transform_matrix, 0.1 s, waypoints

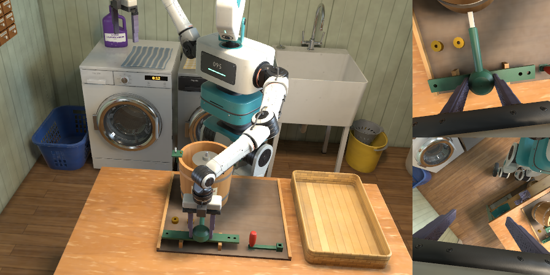R 343 -375 531, 0 0 -100, 0 100 0, 128. L 604 377 61, 0 0 -100, -66 75 0, 60. Base. Camera 1354 1078 1139, -61 -57 -55, -70 71 4
right matrix: -1.000 0.000 -0.001 0.343 0.000 1.000 0.000 -0.375 0.001 0.000 -1.000 0.531; gripper: 0.128
left matrix: -0.750 -0.662 -0.001 0.604 -0.662 0.750 0.003 0.377 -0.001 0.004 -1.000 0.061; gripper: 0.060
base: 0.000 0.000 0.000

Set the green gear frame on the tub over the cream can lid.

right matrix: -1.000 0.000 -0.001 0.344 0.000 1.000 0.000 -0.375 0.001 0.000 -1.000 0.530
left matrix: -0.750 -0.661 0.000 0.605 -0.661 0.750 0.002 0.376 -0.001 0.002 -1.000 0.061; gripper: 0.050
